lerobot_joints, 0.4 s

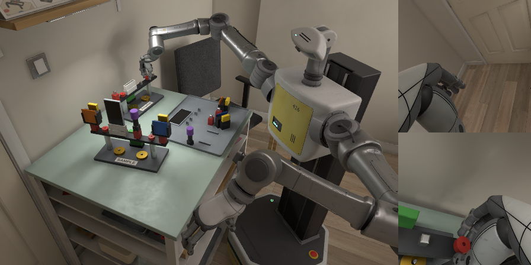R joints 97 105 -111 75 -103 63 -113, 500 -767 138, -1 1 -100, 30 -95 -1, 28, tips 15 29 133, 25 72 135, 6 73 135, -10 44 65. L joints 66 86 -48 126 72 -76 60, 603 339 234, 0 0 -100, -100 0 0, 104, tips 9 10 133, 25 -112 135, 6 -113 135, -11 -113 131. Torso joints 625. Base. Camera 785 713 872, -30 -74 -61, -93 38 0
{"right_j1.pos": 96.5, "right_j2.pos": 105.1, "right_j3.pos": -111.0, "right_j4.pos": 74.9, "right_j5.pos": -102.7, "right_j6.pos": 62.7, "right_j7.pos": -113.4, "right_grip.pos": 27, "right_thumb_x.pos": 15.1, "right_thumb_y.pos": 28.8, "right_thumb_z.pos": 132.7, "right_index_x.pos": 25.2, "right_index_y.pos": 72.4, "right_index_z.pos": 134.6, "right_middle_x.pos": 5.9, "right_middle_y.pos": 73.0, "right_middle_z.pos": 134.6, "right_ring_x.pos": -10.4, "right_ring_y.pos": 43.9, "right_ring_z.pos": 65.1, "left_j1.pos": 65.6, "left_j2.pos": 86.0, "left_j3.pos": -48.3, "left_j4.pos": 126.5, "left_j5.pos": 72.4, "left_j6.pos": -76.1, "left_j7.pos": 59.8, "left_grip.pos": 100, "left_thumb_x.pos": 8.8, "left_thumb_y.pos": 9.9, "left_thumb_z.pos": 133.1, "left_index_x.pos": 24.9, "left_index_y.pos": -112.4, "left_index_z.pos": 134.9, "left_middle_x.pos": 6.5, "left_middle_y.pos": -112.6, "left_middle_z.pos": 135.3, "left_ring_x.pos": -11.3, "left_ring_y.pos": -113.2, "left_ring_z.pos": 131.3, "t1.pos": 625.2, "forward.pos": 0.0, "left.pos": 0.0, "turn_left.pos": 0.0}

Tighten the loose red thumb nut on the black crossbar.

{"right_j1.pos": 91.0, "right_j2.pos": 110.9, "right_j3.pos": -111.4, "right_j4.pos": 73.5, "right_j5.pos": -78.6, "right_j6.pos": 41.4, "right_j7.pos": -161.8, "right_grip.pos": 21, "right_thumb_x.pos": 15.5, "right_thumb_y.pos": 36.1, "right_thumb_z.pos": 131.8, "right_index_x.pos": 24.8, "right_index_y.pos": 67.0, "right_index_z.pos": 134.3, "right_middle_x.pos": 6.7, "right_middle_y.pos": 67.4, "right_middle_z.pos": 134.1, "right_ring_x.pos": -10.4, "right_ring_y.pos": 43.0, "right_ring_z.pos": 70.9, "left_j1.pos": 65.6, "left_j2.pos": 85.9, "left_j3.pos": -48.3, "left_j4.pos": 126.3, "left_j5.pos": 72.4, "left_j6.pos": -76.1, "left_j7.pos": 59.7, "left_grip.pos": 100, "left_thumb_x.pos": 8.8, "left_thumb_y.pos": 9.9, "left_thumb_z.pos": 133.1, "left_index_x.pos": 24.9, "left_index_y.pos": -112.4, "left_index_z.pos": 134.9, "left_middle_x.pos": 6.5, "left_middle_y.pos": -112.6, "left_middle_z.pos": 135.3, "left_ring_x.pos": -11.3, "left_ring_y.pos": -113.2, "left_ring_z.pos": 131.3, "t1.pos": 625.3, "forward.pos": 0.1, "left.pos": 0.0, "turn_left.pos": 0.0}
